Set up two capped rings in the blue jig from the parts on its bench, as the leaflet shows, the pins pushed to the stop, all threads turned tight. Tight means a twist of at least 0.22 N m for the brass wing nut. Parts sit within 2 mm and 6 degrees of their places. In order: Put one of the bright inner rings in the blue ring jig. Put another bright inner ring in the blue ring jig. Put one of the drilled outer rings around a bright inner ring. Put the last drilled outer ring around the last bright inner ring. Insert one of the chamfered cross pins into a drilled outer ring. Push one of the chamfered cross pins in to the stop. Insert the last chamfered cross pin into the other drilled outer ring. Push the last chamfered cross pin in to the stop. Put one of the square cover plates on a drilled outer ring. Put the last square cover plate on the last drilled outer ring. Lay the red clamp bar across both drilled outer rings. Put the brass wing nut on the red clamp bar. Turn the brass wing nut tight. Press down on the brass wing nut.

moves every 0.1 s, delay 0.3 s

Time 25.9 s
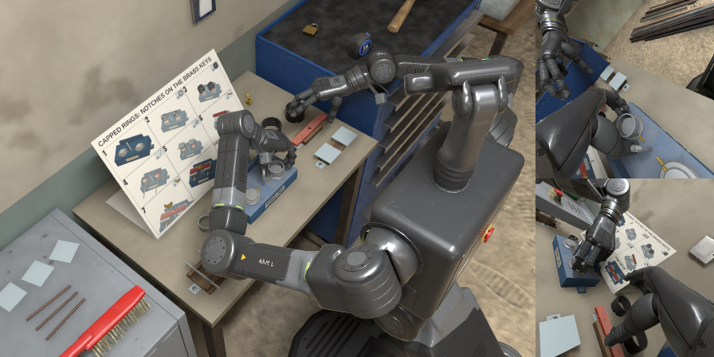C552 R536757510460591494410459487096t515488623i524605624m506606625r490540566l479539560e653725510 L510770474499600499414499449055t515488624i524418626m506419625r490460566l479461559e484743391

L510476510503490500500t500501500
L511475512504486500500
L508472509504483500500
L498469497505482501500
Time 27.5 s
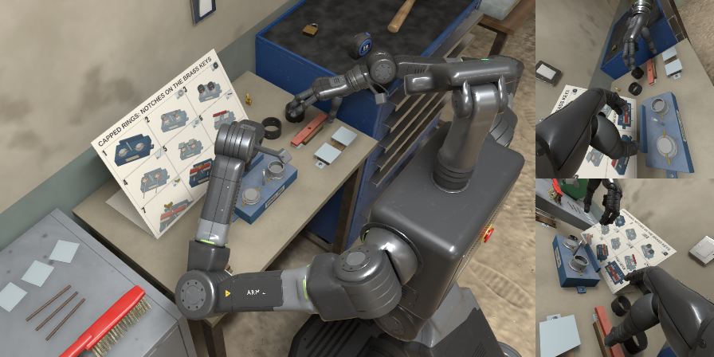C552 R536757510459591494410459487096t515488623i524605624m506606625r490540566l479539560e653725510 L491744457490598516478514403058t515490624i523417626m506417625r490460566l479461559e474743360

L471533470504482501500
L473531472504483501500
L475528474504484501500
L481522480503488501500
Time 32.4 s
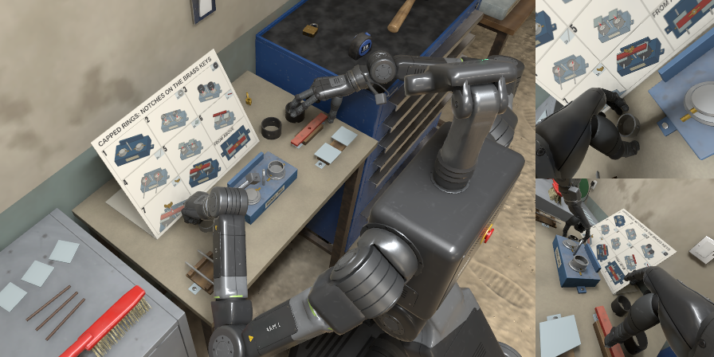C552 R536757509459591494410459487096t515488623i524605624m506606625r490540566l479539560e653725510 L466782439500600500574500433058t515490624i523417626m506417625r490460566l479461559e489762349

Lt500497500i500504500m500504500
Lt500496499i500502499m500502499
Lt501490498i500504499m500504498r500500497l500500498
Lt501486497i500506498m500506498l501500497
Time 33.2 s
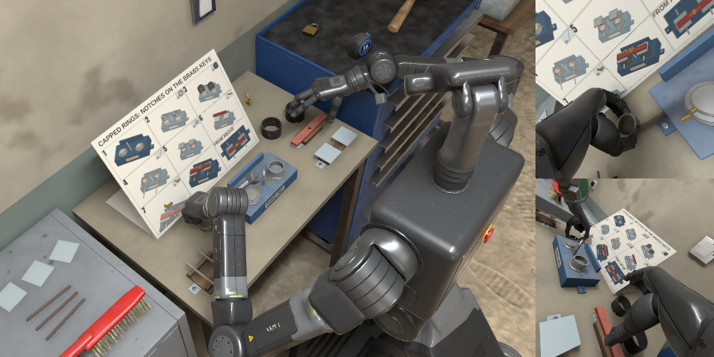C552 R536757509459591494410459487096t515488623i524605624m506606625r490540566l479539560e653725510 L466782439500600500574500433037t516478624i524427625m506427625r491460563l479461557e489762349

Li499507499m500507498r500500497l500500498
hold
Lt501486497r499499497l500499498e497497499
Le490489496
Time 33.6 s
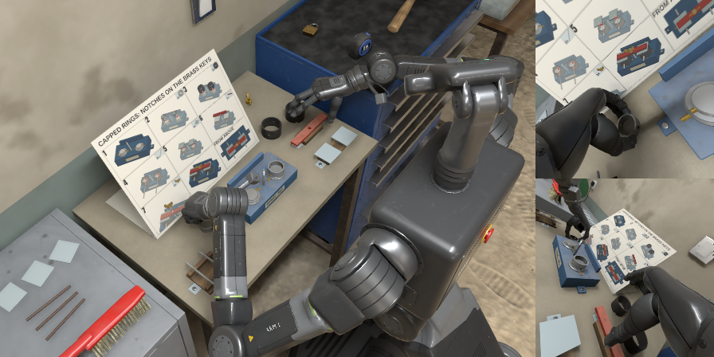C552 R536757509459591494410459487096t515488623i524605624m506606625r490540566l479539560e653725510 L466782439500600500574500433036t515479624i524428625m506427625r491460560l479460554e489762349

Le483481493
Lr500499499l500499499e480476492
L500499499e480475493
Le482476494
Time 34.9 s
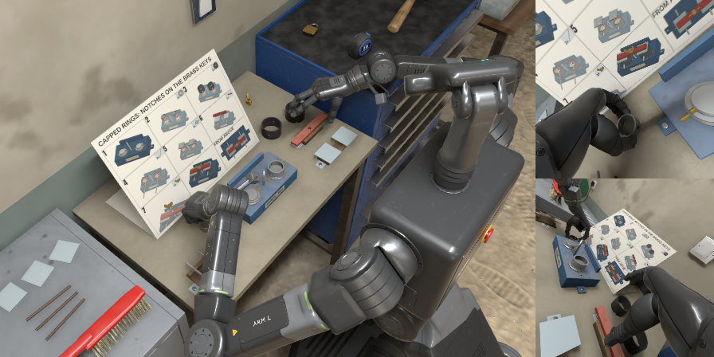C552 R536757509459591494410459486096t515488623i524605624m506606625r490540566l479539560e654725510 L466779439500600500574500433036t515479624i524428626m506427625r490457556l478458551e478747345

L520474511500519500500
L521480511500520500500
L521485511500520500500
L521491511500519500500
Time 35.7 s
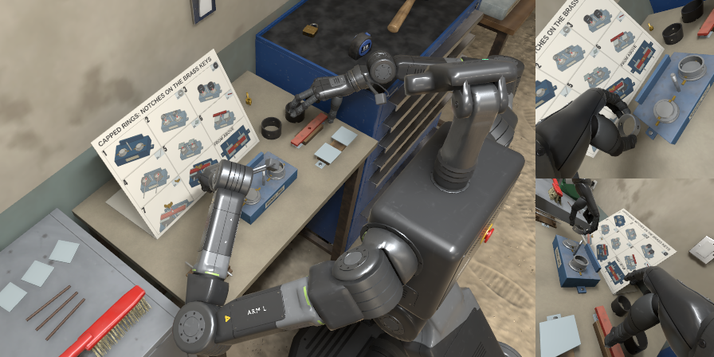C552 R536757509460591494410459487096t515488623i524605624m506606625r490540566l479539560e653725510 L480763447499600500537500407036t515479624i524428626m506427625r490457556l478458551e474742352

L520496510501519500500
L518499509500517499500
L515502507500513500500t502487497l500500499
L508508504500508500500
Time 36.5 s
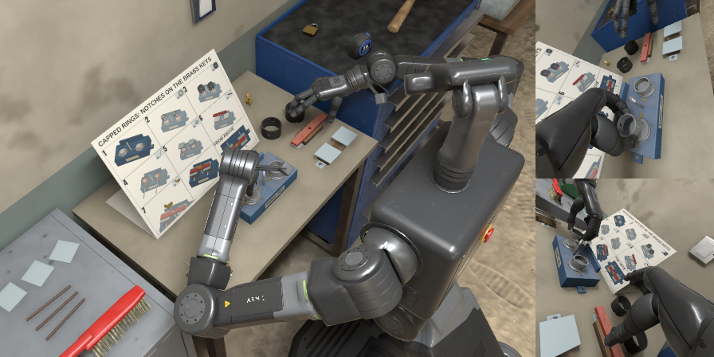C552 R536757510459591494410459487096t515488623i524605624m506606625r490540566l479539560e653725510 L494764454500600500493500400036t516479624i524428626m506427625r490457556l478458551e474742359

hold
L500503498
L499507498
L499508498
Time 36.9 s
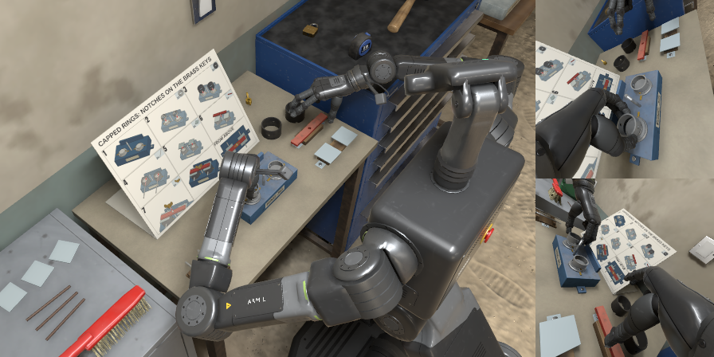C552 R536757509459591494410459487096t515488623i524605624m506606625r490540566l479539560e653725510 L494766454500600500493500400036t516479624i524428626m506427625r490457556l478458551e474743359

L499506499
L500506499
L500505499
L500503499
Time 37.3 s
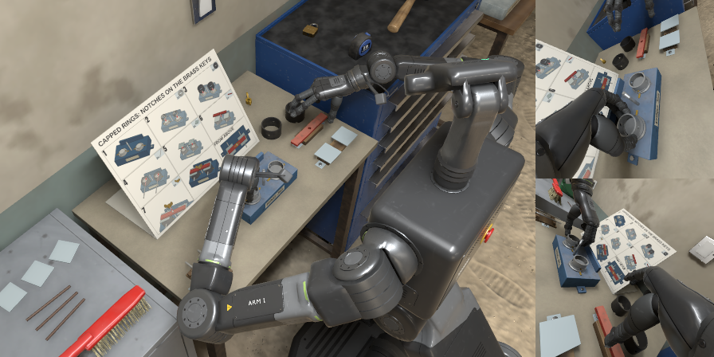C552 R536757509460591494410459487096t515488623i524605624m506606625r490540566l479539560e653725510 L494769454500600500493500400036t516479624i524428626m506427625r490457556l478458551e475744358

hold
hold
Lt500493499i500503499m500503499
Lt500499500i500500501m500500501
Lt500501500i500499500m500499500
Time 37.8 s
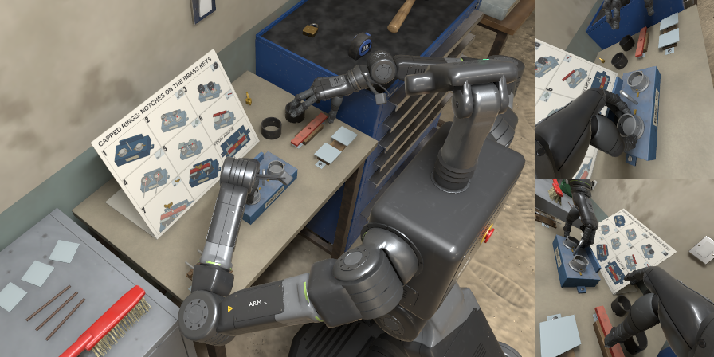C552 R536757509459591494410459487096t515488623i524605624m506606625r490540566l479539560e653725510 L494770454500600500493500400037t516480624i524428626m506427625r490457556l478458551e475745357

Lt500501500i500498500m500498500
Lt500502500i500498500m500498500
Lt500503500i500497500m500497500
Lt500508500i500492500m500493500r500502504l501501503
Lt500506500l500501503
Lr500502507l501502506
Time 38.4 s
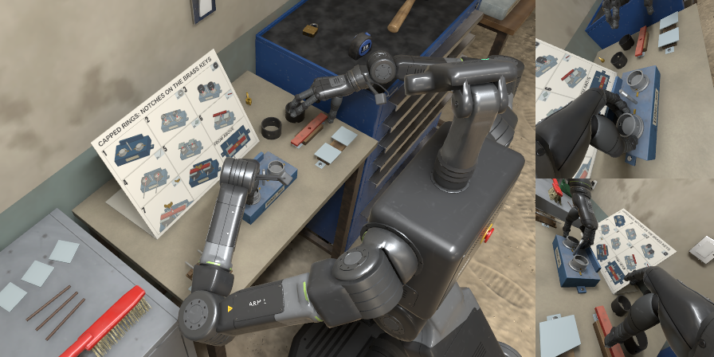C552 R536757509460591494410459487096t515488623i524605624m506606625r490540566l479539560e653725510 L494770454500600500493500400042t516482624i524425626m506425625r490457556l478458551e475745357

Lt499501500r500500504l500501503
Lr500500504
Ll500500502
Lr500500502
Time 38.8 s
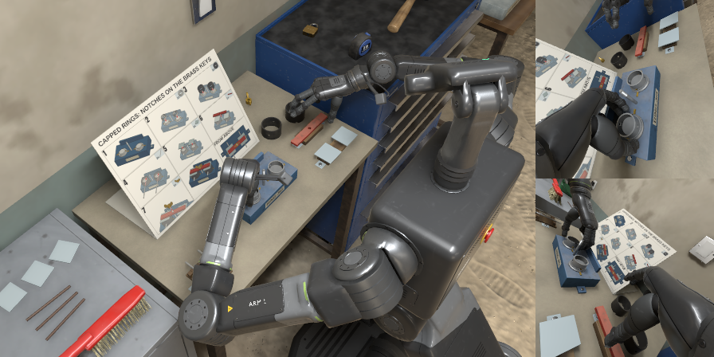C552 R536757509459591494410459487096t515488623i524605624m506606625r490540566l479539560e653725510 L494770454500600500493500400055t515488624i524418626m506419625r490459562l478461556e475745357

Lr500500502
Ll501500502
Lr500501501
hold
Rt500503501i500494501m500497500 L500498499
R498501503501503499500t500508501i500489501m500492500 L499489498
R496502509502507498500t500512501i500493501m500488500 L497480496501500500500
R494504515503511497500t500506500i500495500m500489500 L489476487505499500500
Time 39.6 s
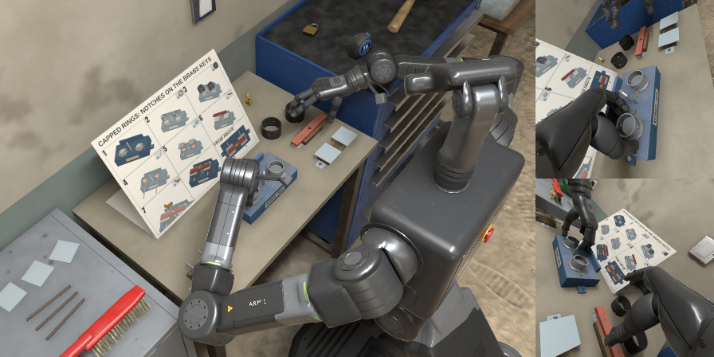C552 R536757509459591494410459487096t515488623i524605624m506606625r490540566l479539560e653725510 L494770454500600500493500400055t515488624i524418626m506419625r490460566l479461559e475745357

R493505518504513496500t500504500i500496500m500495500 L480479477508498499500
R492506521504515496500t500504501i500498500 L469481466512496500500
R491506522505517496500t500515501i499494501m500494500r500500498l500501498 L464483461514496500500
R491507524505517496500t500504500i500499500m500498500r501500500l500501500 L461486457515496500500
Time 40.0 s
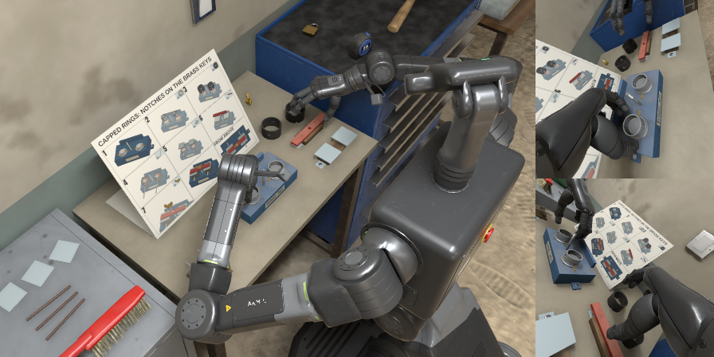C552 R534759515462593500408462495081t515498624i524595626m506594625r490540566l479539560e651727511 L491763451500600504494504400055t515488624i524418626m506419625r490460566l479461559e474742351

R491507525505517496500t500509500i500495500m500495500r500500498l500500499 L461490457515496499500
R492506523504516496500t500493499i500502499m500503500r500500501l500500501 L463495460514496499500e517475438
R493505520504514497500 L466499464513496500500
R495504515503511497500 L473500472511496500500
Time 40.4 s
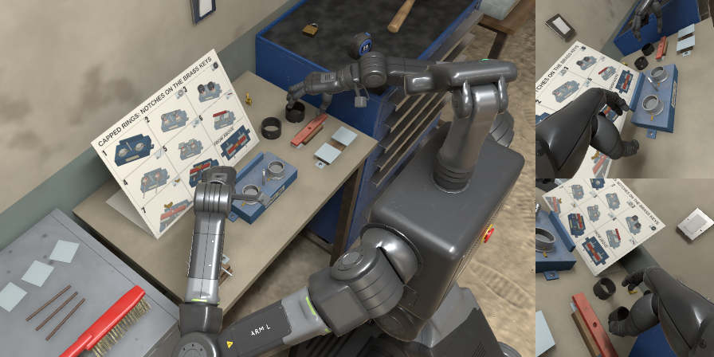C552 R531762525469594514407467515068t515507625i523590626m506590625r490540565l479540559e645733511 L476757437499597523499523403055t515488624i524418626m506419625r490460566l479461559e477736324

R496503510503507498500m500501500 L482500481507497500500
R498502506502504499500 L490499490504499500500
hold
hold
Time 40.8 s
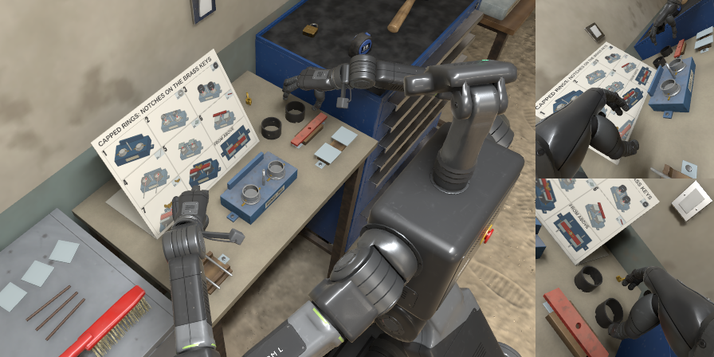C552 R529765532477595522409471530076t515502624i523592625m506592625r490540566l478539559e639738511 L464756424498592539505540408055t515488624i524418626m506419625r490460566l479461559e483727308

hold
L501500500
hold
hold
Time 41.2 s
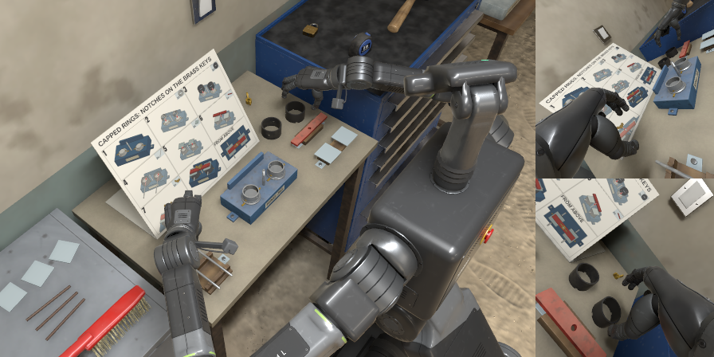C552 R528765534478594524410471532076t515501624i523592625m506592625r490540566l478539560e639739511 L462756423498591541505541409055t515488624i524418626m506419625r490460566l479461559e484726307

R501500500
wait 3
R499501502497500497500
R497504504495500495500
R496506506492500493500 L500499500
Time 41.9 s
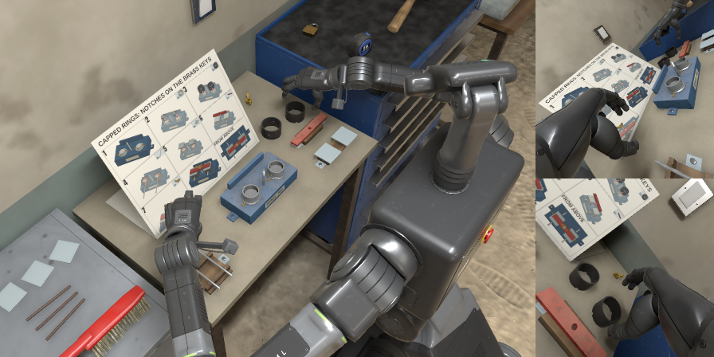C552 R529765534478594524410471531076t515501624i523592625m506592625r490540566l478539560e639739511 L462756423498591541505541409055t515488624i524418626m506419625r490460566l479461559e484727307

R496508506491500492500
R496508506491501491500
R495508506491501491500
R495507505492500492500
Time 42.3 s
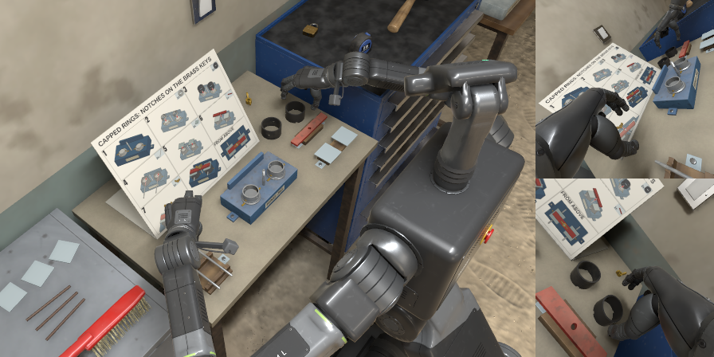C552 R528767535485597516408480533076t515501624i523592625m506592625r490540566l478539560e634738513 L462756423498591541505541409055t515488624i524418626m506419625r490460566l479461559e484726307

R496507505492500493500
R498511504495500495500
R499514502497500497500
R500514500
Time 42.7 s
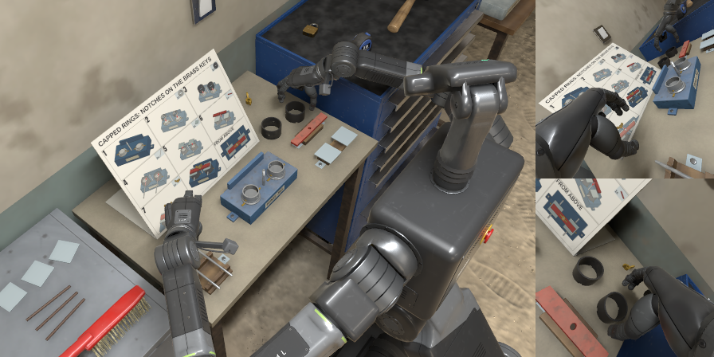C552 R526771537496600504407495536076t515501624i523592625m506592625r490540566l478539560e626738514 L462756423498591541505541409055t515488624i524418626m506419625r490460566l479461559e484726307

R501512500
R501508500
hold
hold
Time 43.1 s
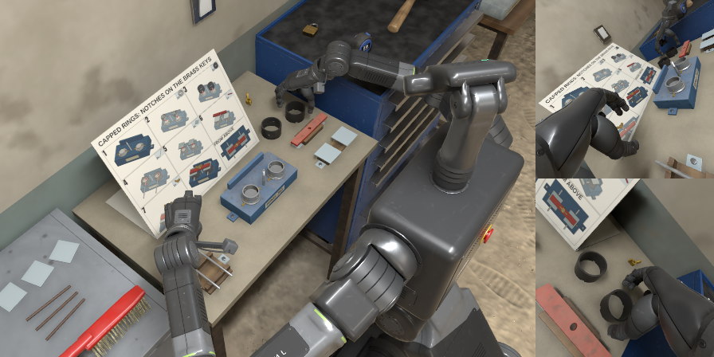C552 R526777538500600500407500536076t515501624i523592625m506592625r490540566l478539560e624740513 L462756423498591541505541409055t515488624i524418626m506419625r490460566l479461559e484726307

hold
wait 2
R501498500
hold
hold
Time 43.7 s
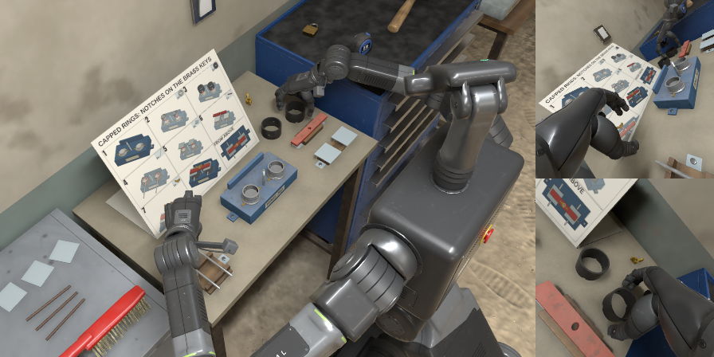C552 R526778538500600500407500536076t515501624i523592625m506592625r490540566l478539560e624740513 L462756423498591541505541409055t515488624i524418626m506419625r490460566l479461559e484726307

R500499500
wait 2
Rt500507500i500494500m500494500
Rt500512500i500488500m500489500
Rt500513500i500487500m500488500
Rt500501500i500499500m500499500
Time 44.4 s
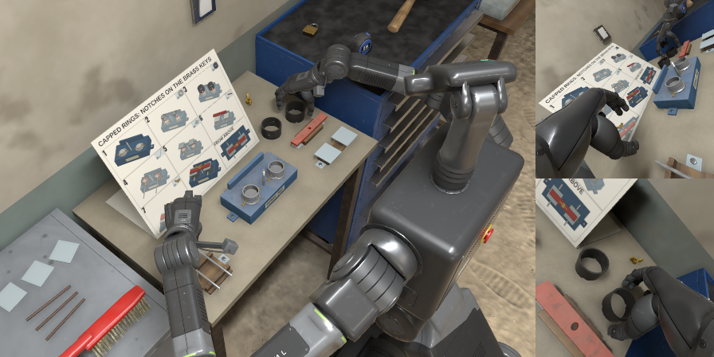C552 R526778538500600500407500536074t515502624i523591625m506591625r490540566l478539560e624740513 L462756423498591541505541409055t515488624i524418626m506419625r490460566l479461559e484726307

Rt500505500i500498500m500498499r500500499l501500499
Rt500511499i500496500m500496499r500500497l501500497
Rt501515499i500492500m500493499
Rr500500497
Rt501515498i499491499m500492499r500500497l500500498
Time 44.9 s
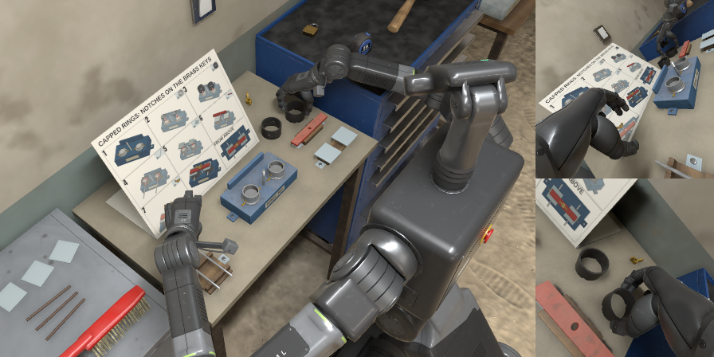C552 R526778538500600500407500536055t515512624i524582625m506583625r490540565l479540558e624740513 L462756423498591541505541409055t515488624i524418626m506419625r490460566l479461559e484726307

Rl501500498
Rr500500497l501501498
Rr500500497l500501498
hold
R501497500r500501497l500500498
R500488499
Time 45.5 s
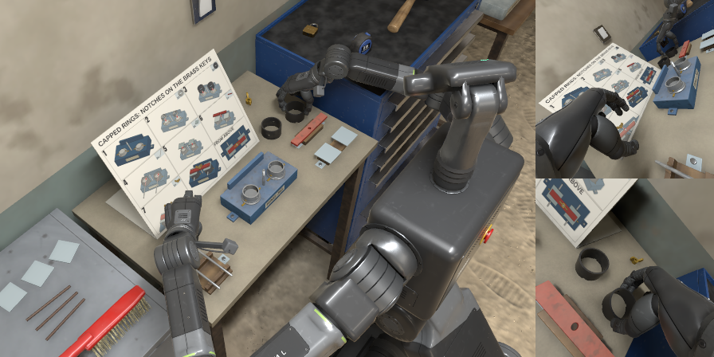C552 R526778538500600500407500536053t515513624i524581625m506582625r490540560l479540554e624740513 L462756423498591541505541409055t515488624i524418626m506419625r490460566l479461559e484726307

R499478496500502500500l500501498
R494471483500506500500
R490470470500510500500r499501499
R486469459500513500500
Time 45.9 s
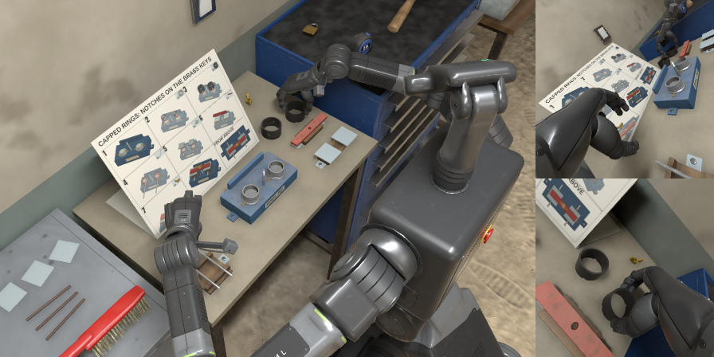C552 R526775538500600500407500536053t515513624i524581625m506582625r490541557l479540552e624739514 L462756423498591541505541409055t515488624i524418626m506419625r490460566l479461559e484726307

R484469455500515500500e471499500
R483469453500516500500
R483469453500516499500
R483470453500516499500
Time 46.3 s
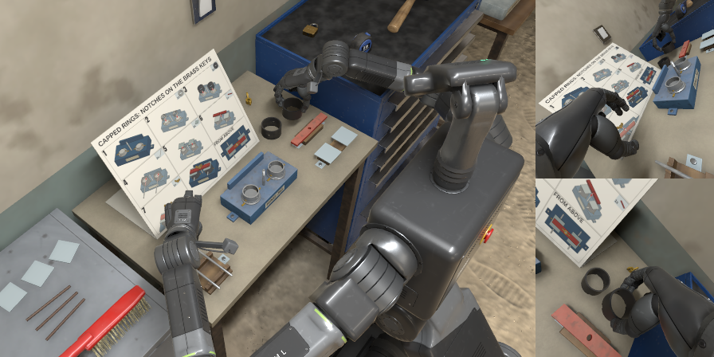C552 R521764525500600500413500549053t515513624i524581625m506581625r490542556l478542551e616739514 L462756423498591541505541409055t515488624i524418626m506419625r490460566l479461559e484726307

R483469454500516500500
R484469453500516500500e445486490
R484469453499516500500e446470493
R483469453499515499500e451446499
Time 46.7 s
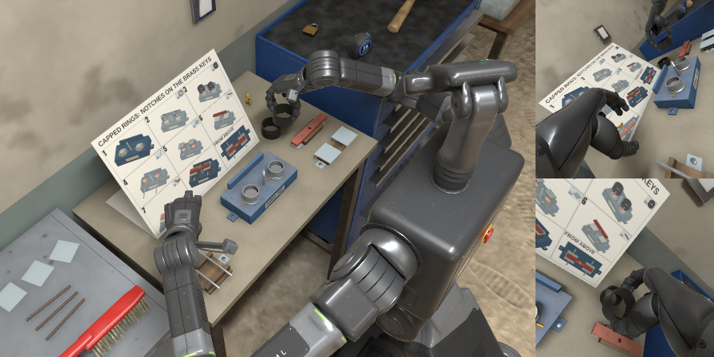C552 R514752506500600500427500568053t515513624i524581625m506581625r490542556l478542551e597738512 L462756423498591541505541409055t515488624i524418626m506419625r490460566l479461559e484726307

R484472453500515499500e455426499
R483478451500515500500e457424491
R484489450500514500500e458438479
R482501448499512500500e458454469
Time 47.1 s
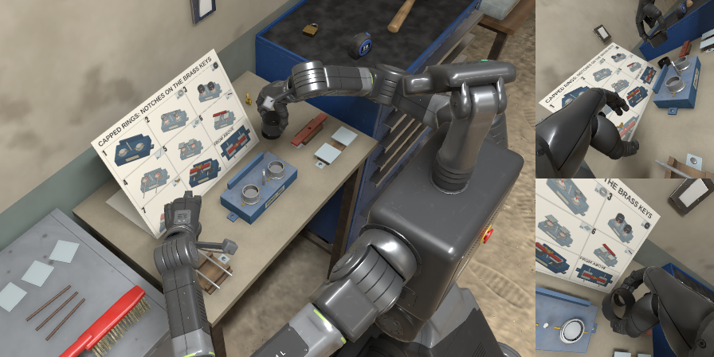C552 R506740487500600500443500582053t515513624i524581625m506581625r490542556l478542551e576719510 L462756423498591541505541409055t515488624i524418626m506419625r490460566l479461559e484726307

R483513451499509500500e464468468
R485525458499506500500e470479469
R489535466499504500500e475485471
R494537479500503501500e485488481
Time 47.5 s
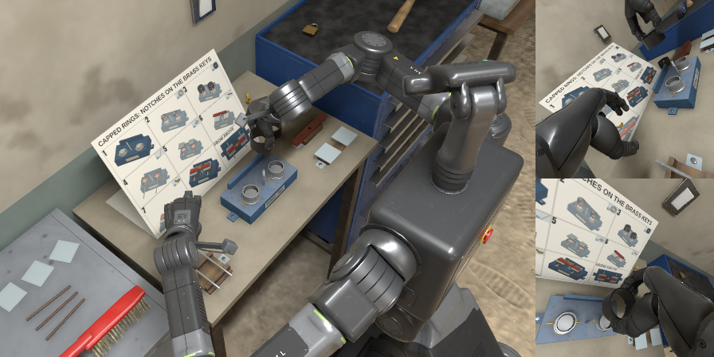C552 R499738467501600500459500591053t515513624i524581625m506581625r490542556l478542551e560699500 L462756422498591541505541409055t515488624i524418626m506419625r490460566l479461559e484726307

R498536491e490492486
R501529498e495498493
R501520500
R501511500
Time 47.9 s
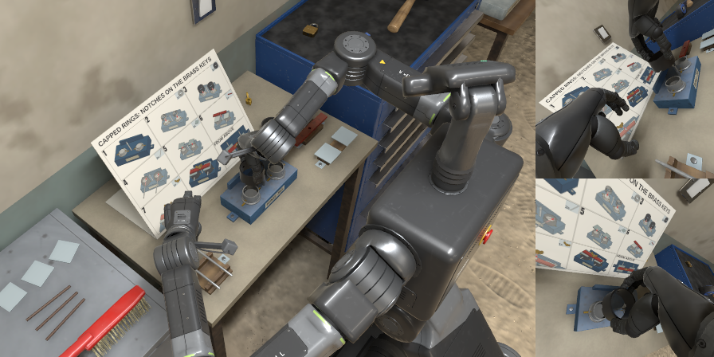C552 R494752455500600501465500594053t515513624i524581625m506581625r490542556l478542551e552694491 L462756422498591541505541409055t515488624i524418626m506419625r490460566l479461559e484727307

R501503500
hold
hold
hold
